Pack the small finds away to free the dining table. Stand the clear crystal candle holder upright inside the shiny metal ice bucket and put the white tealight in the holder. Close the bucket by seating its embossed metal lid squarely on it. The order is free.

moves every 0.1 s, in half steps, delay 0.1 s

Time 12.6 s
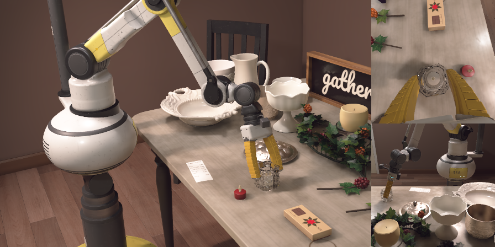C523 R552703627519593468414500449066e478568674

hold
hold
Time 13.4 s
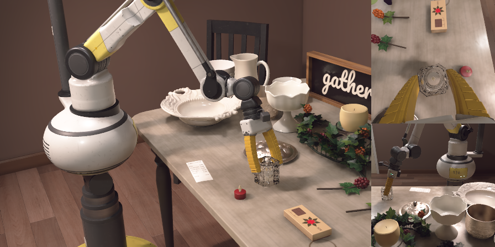C523 R552695630521593469417500444069e473561676

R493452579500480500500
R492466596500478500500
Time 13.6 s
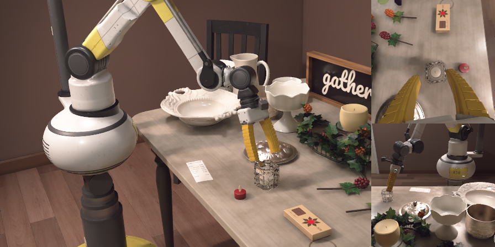C523 R551689638523593471422500438069e469555681

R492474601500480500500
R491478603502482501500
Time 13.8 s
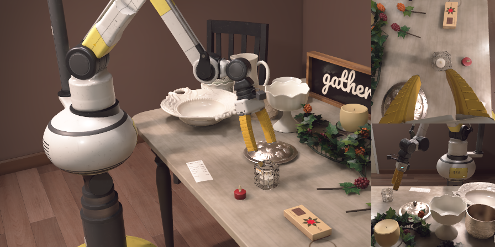C523 R550686649525593472427500432054e467552686

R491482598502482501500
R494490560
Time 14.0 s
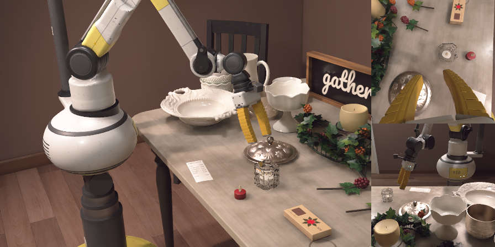C523 R549684659527593474431499427054e464549691

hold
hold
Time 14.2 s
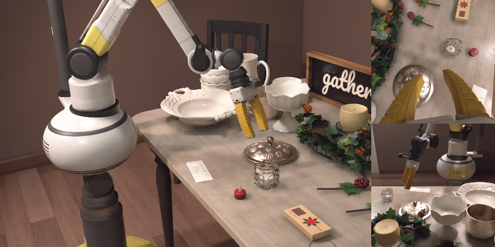C523 R549683662527593474432499426054e464548692

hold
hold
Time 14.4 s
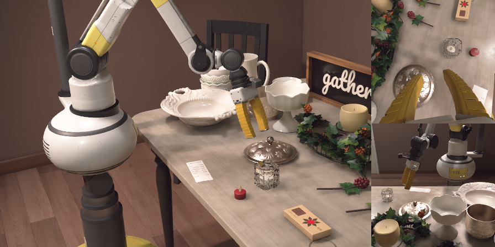C523 R549684662527593475432500426054e464548692

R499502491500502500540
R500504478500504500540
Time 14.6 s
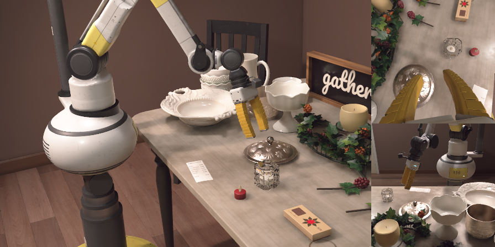C523 R549684662527593475432500427054e464549691

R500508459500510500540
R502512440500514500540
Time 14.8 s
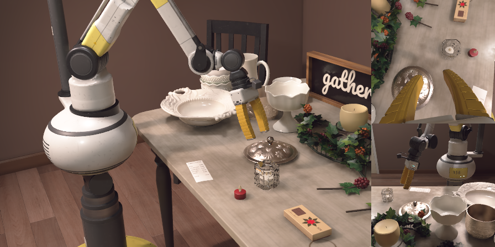C523 R549684658526593474430500429065e465549690

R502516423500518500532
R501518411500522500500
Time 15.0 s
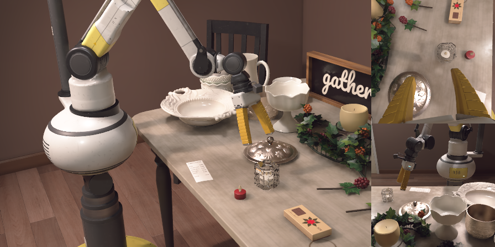C523 R549686650525593472426500433095e466551686

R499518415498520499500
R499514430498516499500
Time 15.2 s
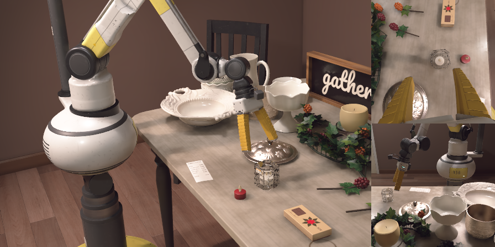C523 R549688640523593471421500439098e468554682

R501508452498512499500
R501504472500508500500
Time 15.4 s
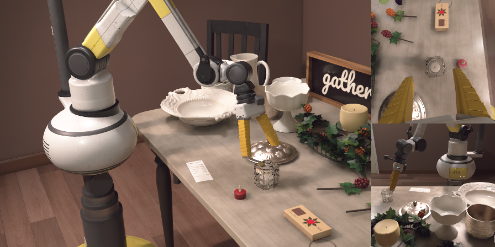C523 R549689635521593470418500443098e469556679

R501502487
hold
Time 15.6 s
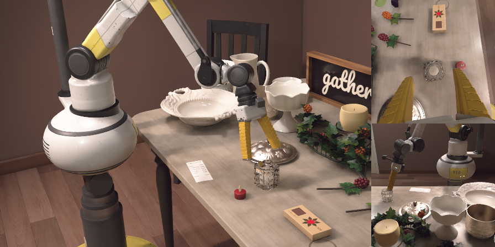C523 R549689633521593470417500444098e469556679

hold
R500500500
hold
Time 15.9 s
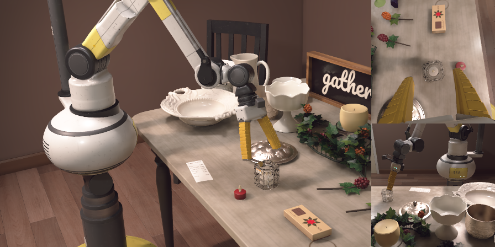C523 R549689633521593469417500444098e469556679

hold
R501508498500500500492
R504518495
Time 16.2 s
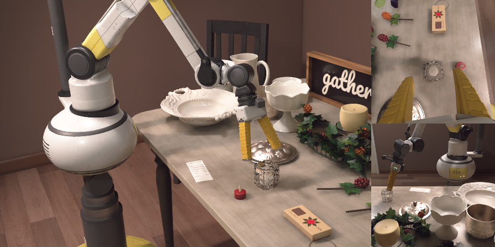C523 R549690633521593469417500444098e469556678

R508530491
R510540487
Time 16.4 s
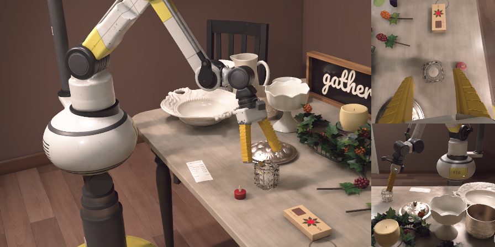C523 R550693632521593469417500444097e471559677

R511546485
R511544485
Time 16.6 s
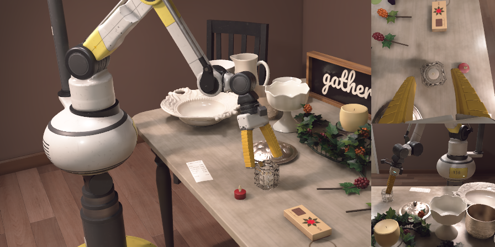C523 R551698630521593469417500444090e474563676

R509534489
R506522492
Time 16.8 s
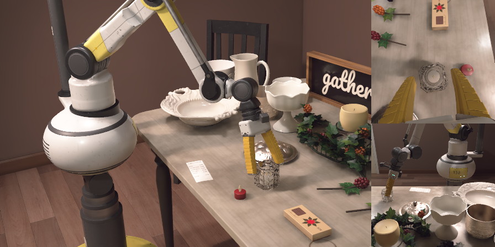C523 R552702629521593469417500444090e476566674

R502512496
hold
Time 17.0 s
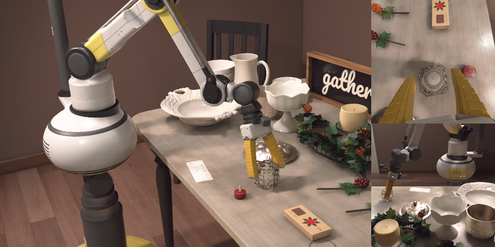C523 R552703628521593469417500444090e477567674

hold
R500498500498500499464
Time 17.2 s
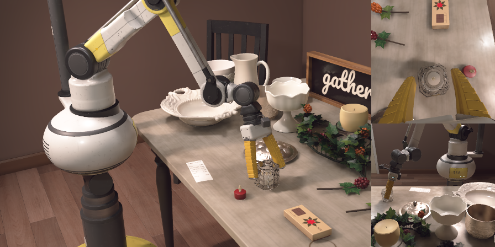C523 R552703628521593469417500444090e477567674

hold
R500500500500500500500
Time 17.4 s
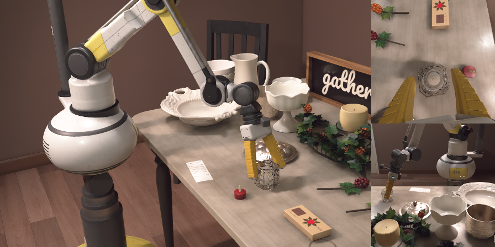C523 R552703628521593469417500444090e477567674

hold
hold
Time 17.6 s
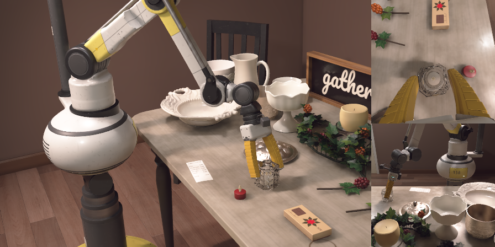C523 R552703628521593469417500444066e477567674

hold
hold
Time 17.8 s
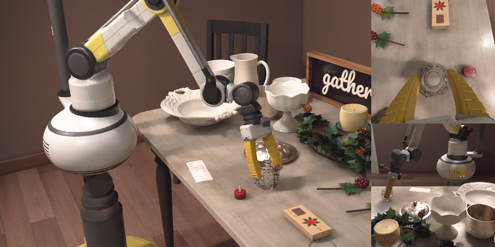C523 R552703628521593469417500444066e477567674

hold
R499488502500498500500
R500474504500494500500
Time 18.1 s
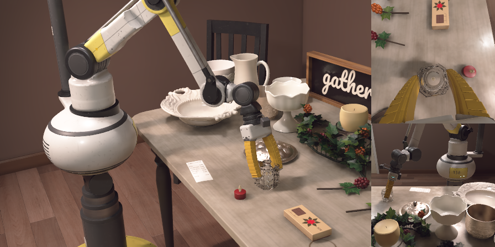C523 R552703628521593469417500444066e477567674

R497450516500490500500
R496432535500486500500
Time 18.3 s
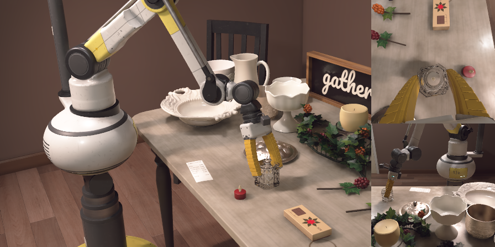C523 R552700629522593469419500442066e474563675

R492434564500482500500
R490448589500478500500
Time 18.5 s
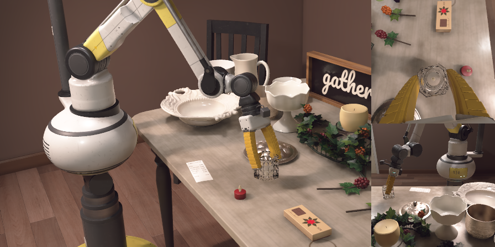C523 R552692634523593471422500437066e470557679

R491462605500480500500
R489470608500480500500
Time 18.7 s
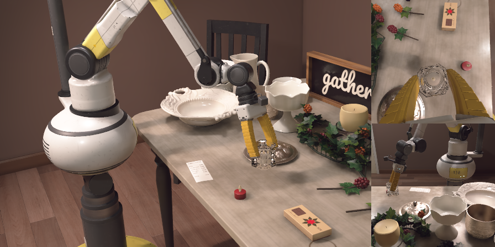C523 R551688644526593473427500431066e467553685

R490474611500480500500
R488476610500480500500
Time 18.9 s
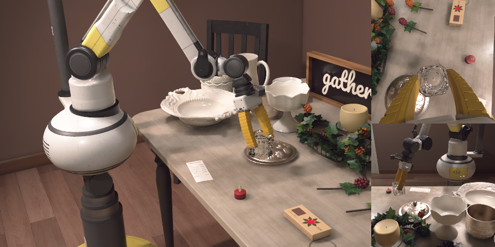C523 R550685656528593474433500426066e464549690

R489476608502482501500
R489476608502482501500
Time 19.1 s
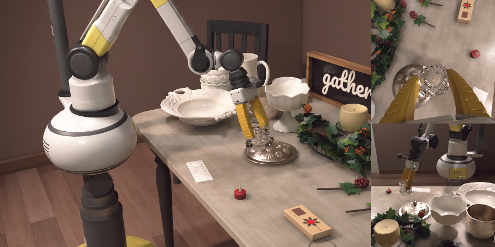C523 R548683668529593476438499422066e462547695

R489476608503480499500
R490476611501480498500
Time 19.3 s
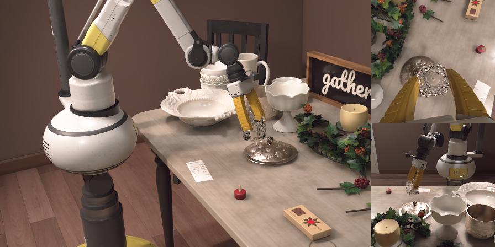C523 R547680679531593478443499418066e459544700

R490474611500480500500
R489476608502482501500
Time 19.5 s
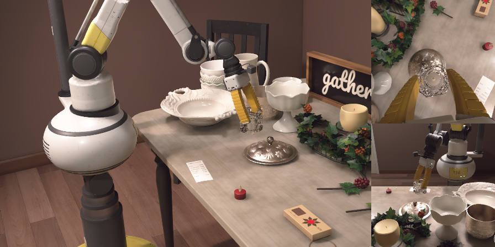C523 R546678691533592480449499414066e456542704

R489476608502482501500
R488476610502480501500
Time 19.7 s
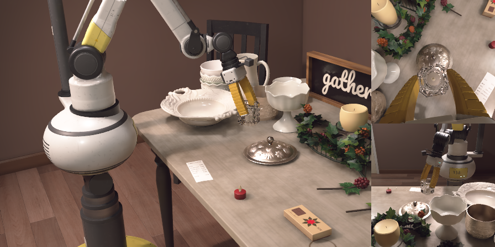C523 R545676702534593483455499411066e453541708

R490476611502480501500
R491476609503480499500
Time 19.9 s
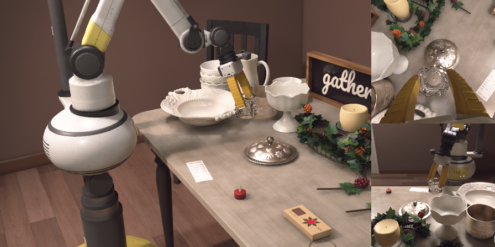C523 R544673714534593485462499407066e450540712

R496478611503480499500
R503480612502480501500
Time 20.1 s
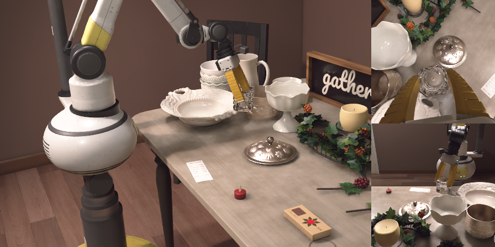C523 R543671726536593488469500405066e448539715

R513486612500478500500
R523490610500478500500
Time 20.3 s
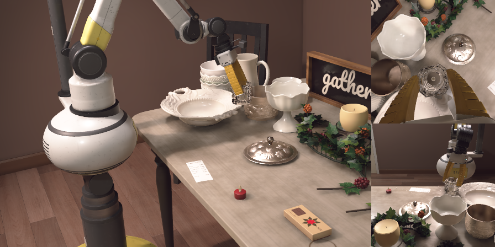C523 R543669738536593490476499403066e448540719

R535496606502478501500
R548502603503478499500
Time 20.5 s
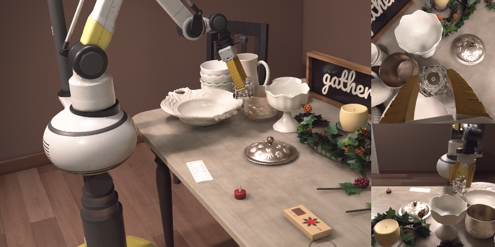C523 R546668750537593493484499401066e451542723

R557508596503478499500
R564510590503480499500
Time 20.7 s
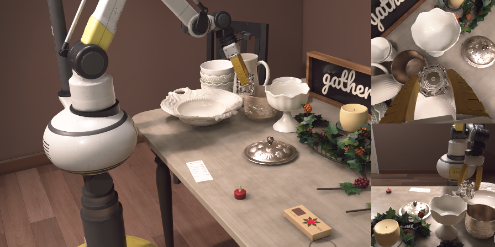C523 R551669760537593496492499400066e455545727

R564512575503482499500
R559512560501484498500
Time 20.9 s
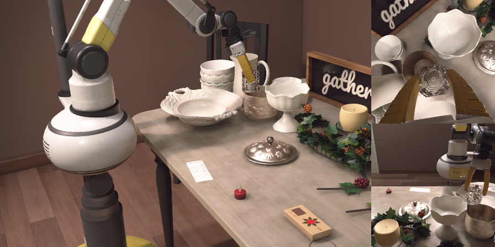C523 R558671770537593499499500400066e459550731

R543508542501490498500
R527504524501494498500
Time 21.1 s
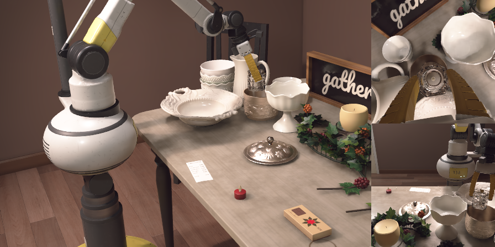C523 R564672776537593501504499400066e463553733

R513500510
hold
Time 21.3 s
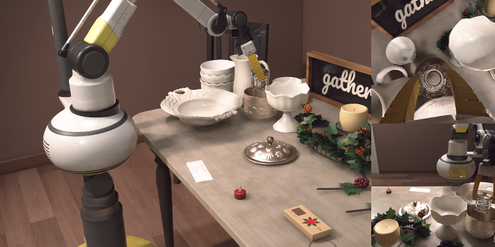C523 R566673778538593502506500400066e464555734

hold
hold
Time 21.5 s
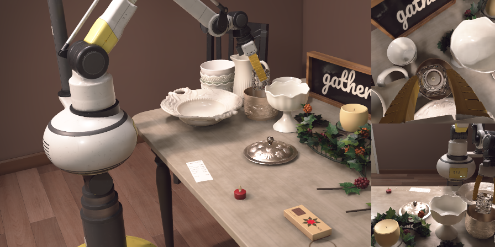C523 R566673778538593502506500400066e464555734

hold
hold
R500508500
